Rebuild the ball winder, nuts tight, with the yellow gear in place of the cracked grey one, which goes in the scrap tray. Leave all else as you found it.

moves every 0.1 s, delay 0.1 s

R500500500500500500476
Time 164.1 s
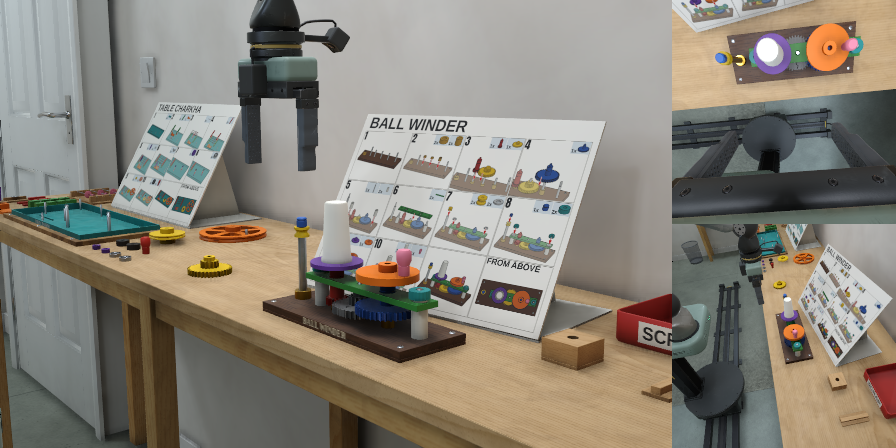C510 R485526506500600500560500420110e400452482

R501497501500503500500
R503493503500507500500
R507495507500517500500
R512501512500529500500
R517506517500539500500
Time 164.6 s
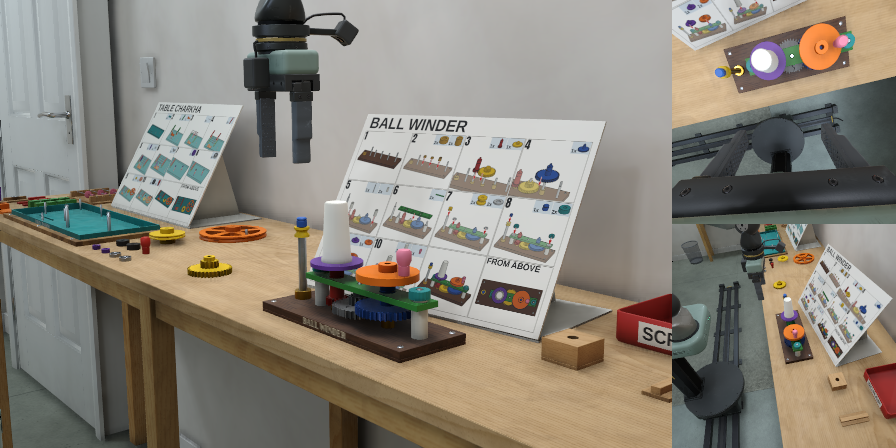C510 R489524509500600500537500407086e403453484

R519509519500545500500
R520515520500547500500
R520522520500548500500
R518532518500545499500
R515542516500539499500
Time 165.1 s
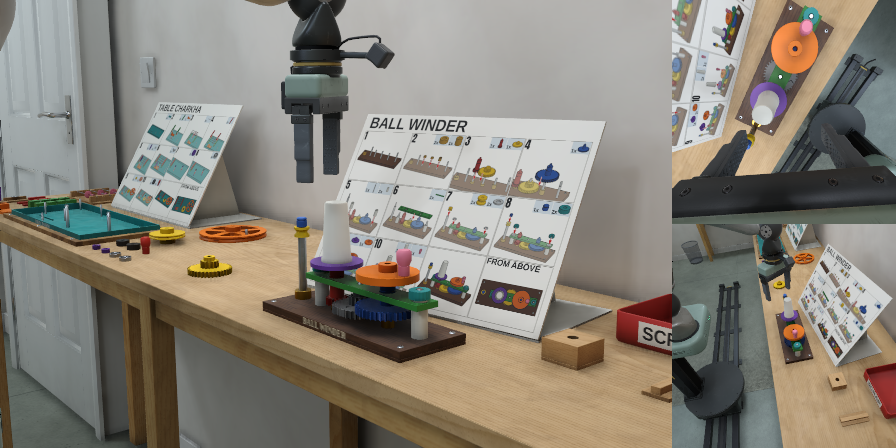C510 R499535520500600500452499412086e415459494

R512548512500529500500
R508550507500518500500
R503543503501509499500
R500532502501503499500
R500519500
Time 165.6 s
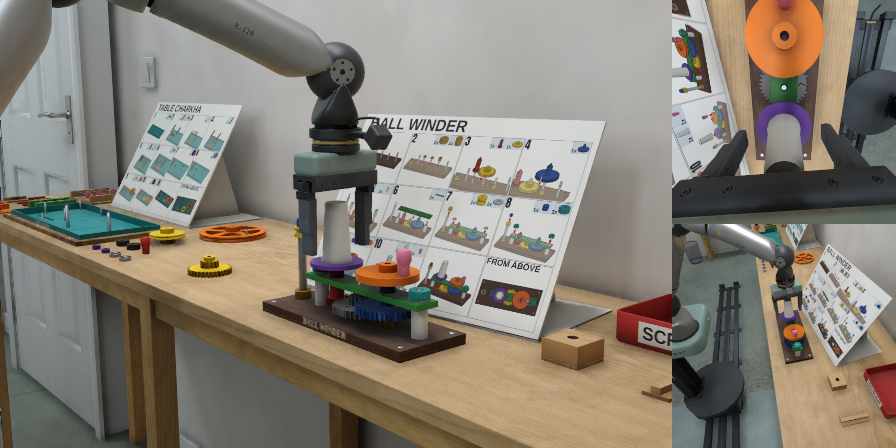C510 R503559524500600500427500432086e423465501

R500508500500500500460
R500501500500500500460
R500500500500500500460
R500500500500500500490
R500500500500500500490
R500500500500500500490
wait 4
R500494500
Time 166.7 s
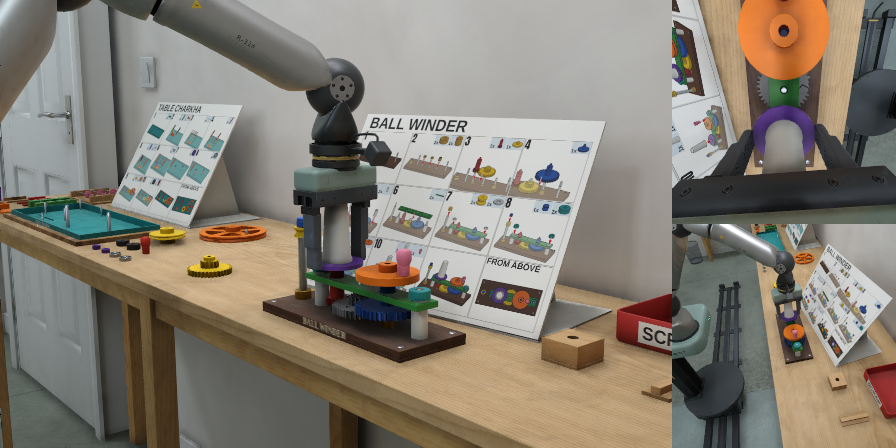C510 R503561524500600500426500432070e423466501

R500487500
R500486500
R500490500
R500492500
R500491500
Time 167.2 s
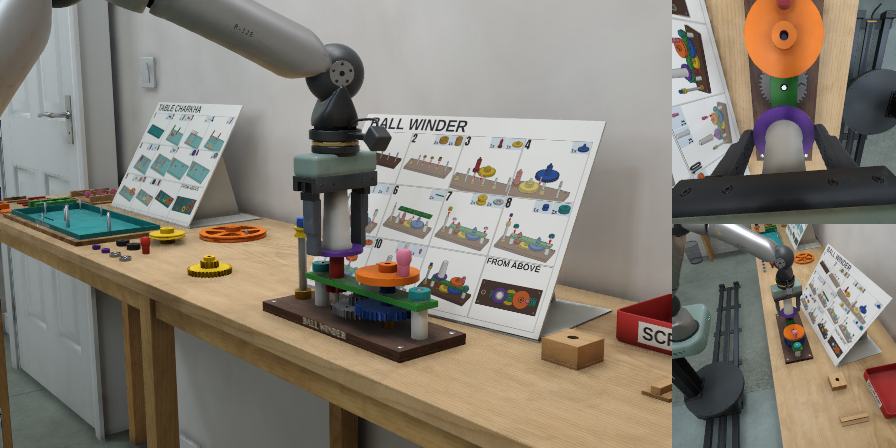C510 R503556524500600500426500432070e422465500

R500486500
R500488500
R500493500
hold
hold
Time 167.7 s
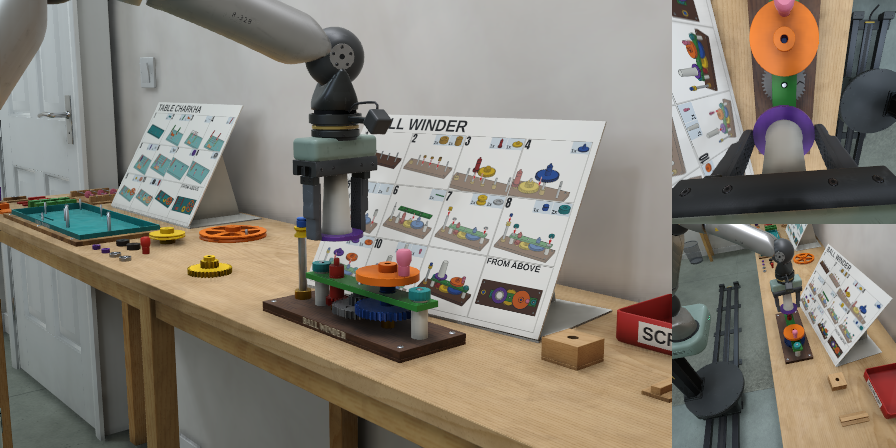C510 R503550524500600500426500432070e420464499

hold
R497495499
R491490498
R476492497
R463499498
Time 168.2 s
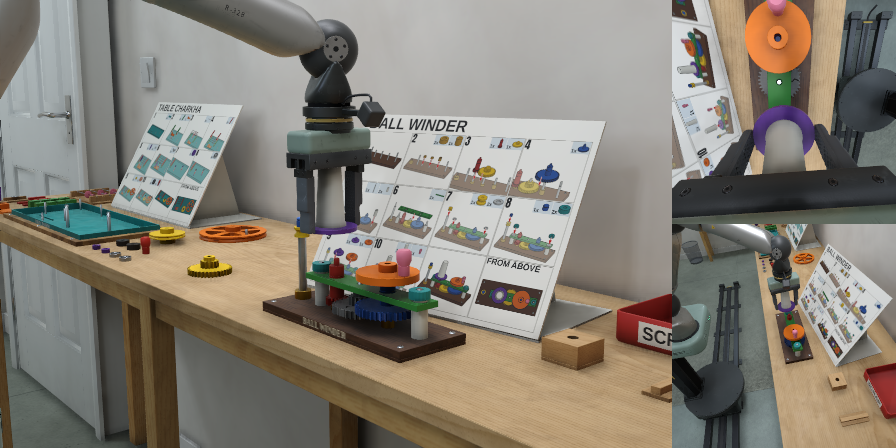C510 R498548523500600500426500432070e416461497

R455507502
R453513507
R456517516
R461520525
R470523534
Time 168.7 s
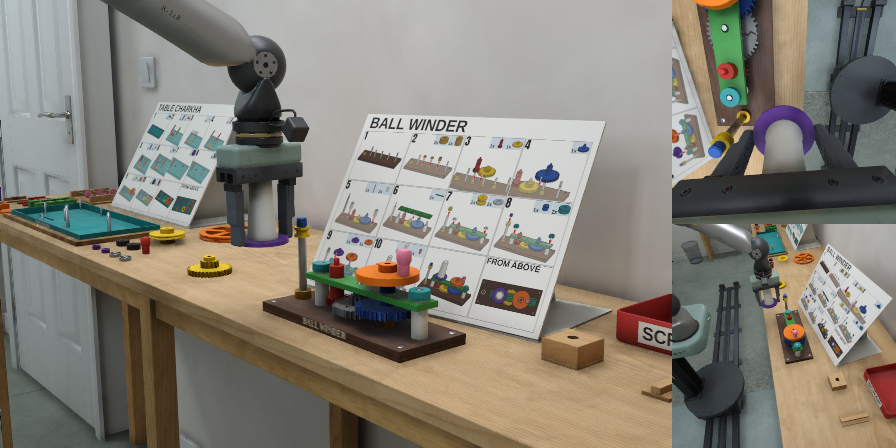C510 R474556530500600500426500432070e402455494

R478523539
R486526542
R491529541
R496532534
R499533526
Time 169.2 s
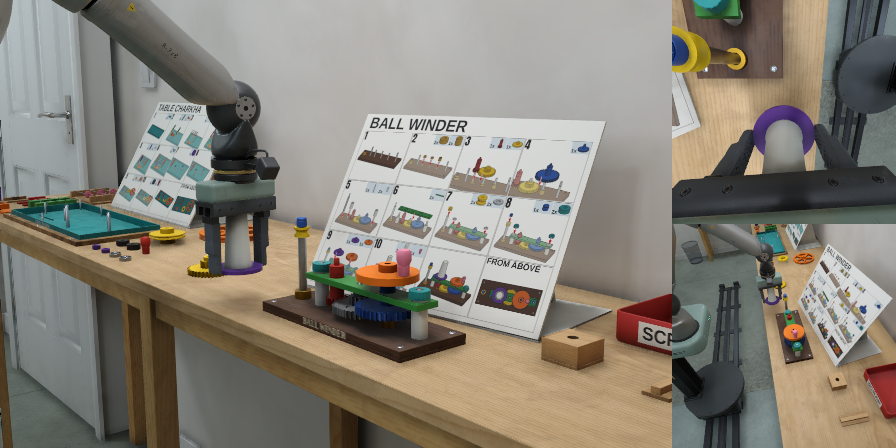C510 R466573553500600500426499432070e407461507

R500526514
R500517504
R500508500
R500503500
hold
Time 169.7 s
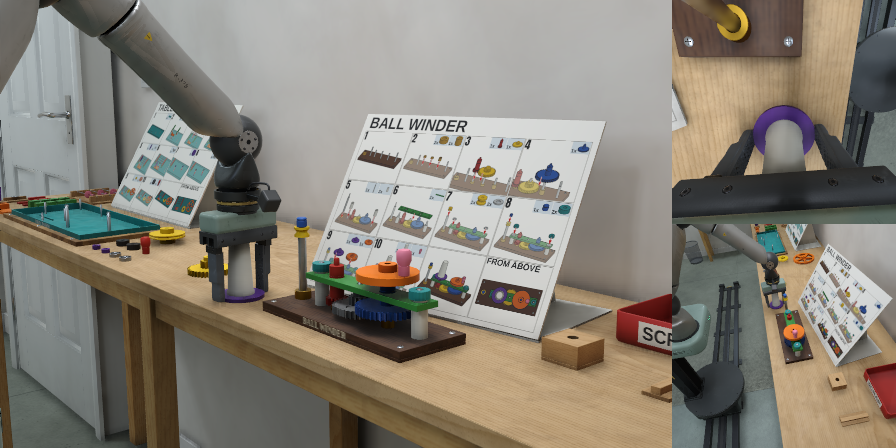C510 R467580555500600500426500432070e411464512

hold
R500500500500500500516
hold
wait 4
R500494500
R500482500
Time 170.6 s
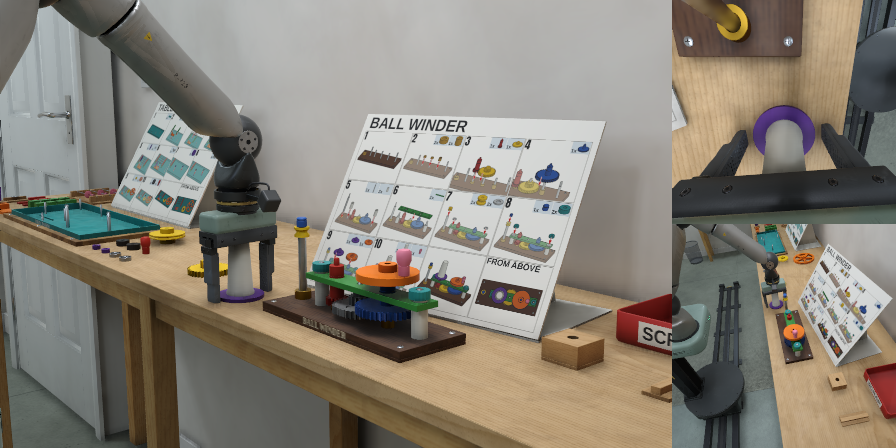C510 R467579555500600500426500432086e410464512

R500468500
R500457500
R500451500
R501450499
R502456498
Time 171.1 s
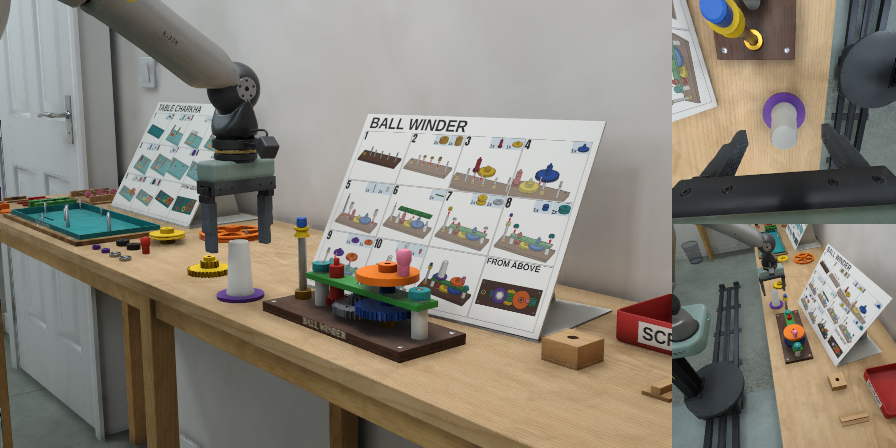C510 R467555555500600500426500432086e403458504

R504468496
R510481491500500500460
R517492483500500500460
R525496476500500500466
R533496469500501500500
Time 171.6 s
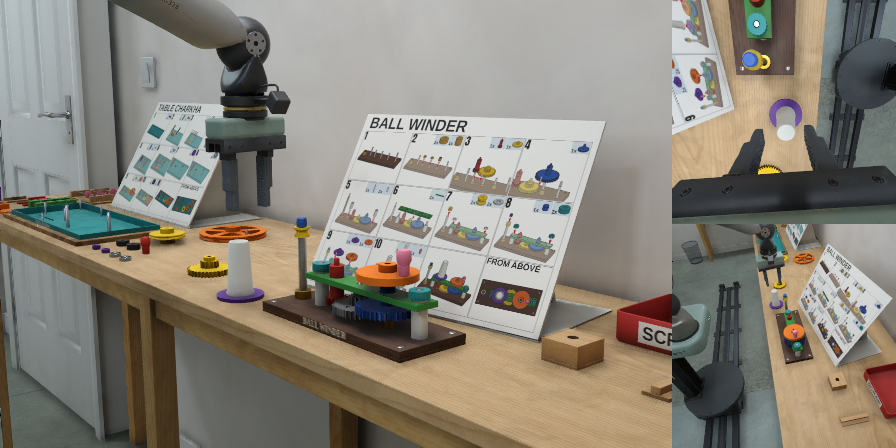C510 R474545547500600500426500432038e403457500

R537496464
R537496463500501500500
R538496463
R538498463500501500500
R538499463
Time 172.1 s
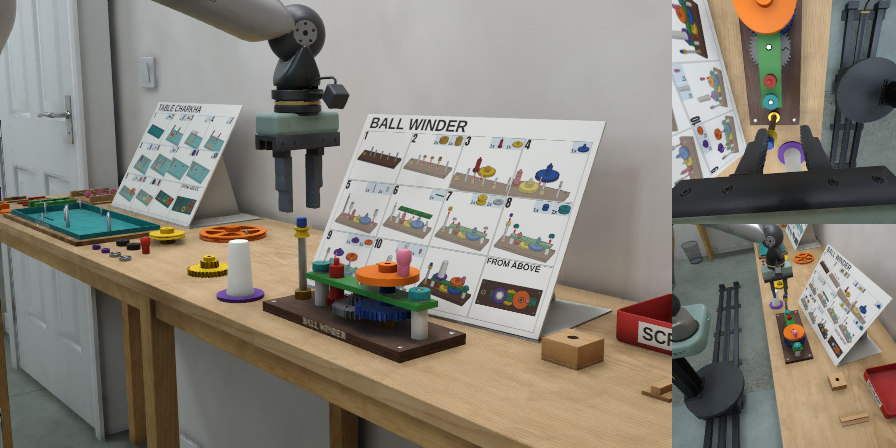C510 R495543527500600501425500434038e413459497

R538501463499501500500
R538506464
R537511464500501500500
R532517468
R525523476500501499500
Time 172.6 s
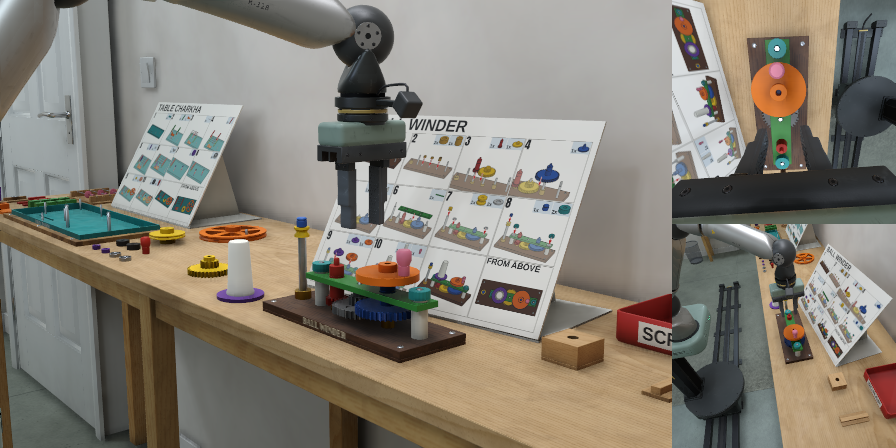C510 R516549506499600500424500435038e428467495

R515526486
R506525494
R502518499
R500509500
hold
